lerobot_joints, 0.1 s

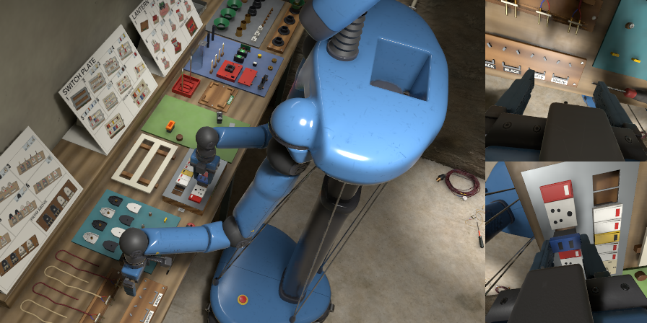R joints -40 1 109 0 -110 -46, 351 10 91, 0 -1 -100, 100 -7 0, 43. L joints 37 10 104 0 -114 -36, 405 456 127, 0 0 -100, 0 -100 0, 94. Torso joints 762. Base. Camera 84 985 1508, 9 -61 -79, -95 -28 11
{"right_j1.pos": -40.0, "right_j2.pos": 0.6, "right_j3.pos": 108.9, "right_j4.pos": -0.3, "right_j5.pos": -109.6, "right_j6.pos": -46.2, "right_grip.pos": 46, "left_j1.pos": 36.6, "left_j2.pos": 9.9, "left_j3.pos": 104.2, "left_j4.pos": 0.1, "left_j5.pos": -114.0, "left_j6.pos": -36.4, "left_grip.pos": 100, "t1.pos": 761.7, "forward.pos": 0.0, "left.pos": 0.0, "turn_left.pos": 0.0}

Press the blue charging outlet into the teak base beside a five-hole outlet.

{"right_j1.pos": -40.0, "right_j2.pos": 0.5, "right_j3.pos": 108.0, "right_j4.pos": -0.3, "right_j5.pos": -108.6, "right_j6.pos": -46.2, "right_grip.pos": 37, "left_j1.pos": 36.6, "left_j2.pos": 9.9, "left_j3.pos": 104.1, "left_j4.pos": 0.1, "left_j5.pos": -114.0, "left_j6.pos": -36.4, "left_grip.pos": 100, "t1.pos": 761.7, "forward.pos": 0.0, "left.pos": -0.1, "turn_left.pos": 0.0}
